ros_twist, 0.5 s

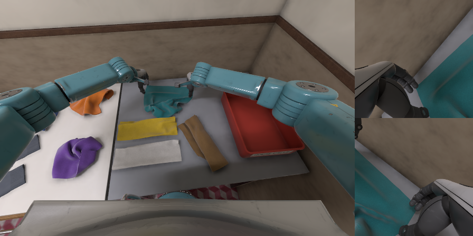R 636 -63 46, 3 4 -100, 100 0 3, 44, tips 14 17 125, 22 76 126, 4 77 125. L 658 167 47, 3 -5 -100, -99 11 -4, 44, tips 15 -18 124, 21 -76 125, 4 -76 125. Base. Head 0 57. Camera 143 0 554, 54 0 -84, 0 -100 0

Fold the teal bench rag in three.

right_twist: {linear: {x: -0.007, y: 0.010, z: -0.013}, angular: {x: 0.00, y: 0.00, z: -0.06}}
right_gripper: {position: 0.044}
right_thumb: {thumb_x: 0.000, thumb_y: 0.000, thumb_z: 0.000}
right_index: {index_x: 0.000, index_y: 0.000, index_z: 0.000}
right_middle: {middle_x: 0.000, middle_y: 0.000, middle_z: 0.000}
left_twist: {linear: {x: -0.016, y: -0.014, z: -0.011}, angular: {x: 0.00, y: 0.00, z: 0.03}}
left_gripper: {position: 0.044}
left_thumb: {thumb_x: 0.000, thumb_y: 0.000, thumb_z: 0.000}
left_index: {index_x: 0.000, index_y: 0.000, index_z: 0.000}
left_middle: {middle_x: 0.000, middle_y: 0.000, middle_z: 0.000}
cmd_vel: {linear: {x: 0.000, y: 0.000}, angular: {z: 0.000}}
head: {pan: 0.00, tilt: 0.00}
